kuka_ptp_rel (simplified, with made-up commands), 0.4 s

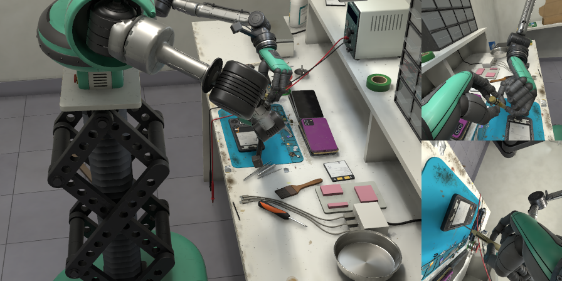R joints 78 35 -128 93 27 30 -41, 395 30 858, 57 71 -43, -78 62 0, 0, tips 18 34 106, 19 54 109, 6 45 63, -10 42 57, -22 41 52. L joints 27 40 -42 98 91 -55 -28, 407 43 904, -26 -41 -87, -54 81 -22, 12, tips 15 -34 124, 23 -63 126, 6 -58 124, -10 -43 57, -22 -42 52. Torso joints 344. Base. Camera 75 -1509 1888, 9 81 -58, 99 -12 -1

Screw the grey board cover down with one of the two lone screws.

L: GRIP(22.2)
L: SET_thumb({thumb_x 0.0, thumb_y 2.1, thumb_z 0.0})
L: SET_index({index_x -0.1, index_y -0.5, index_z 0.0})
L: SET_middle({middle_x 0.0, middle_y -4.0, middle_z 0.7})
L: SET_ring({ring_x 0.3, ring_y 1.5, ring_z 6.2})
L: SET_little({little_x 0.5, little_y 2.7, little_z 5.8})
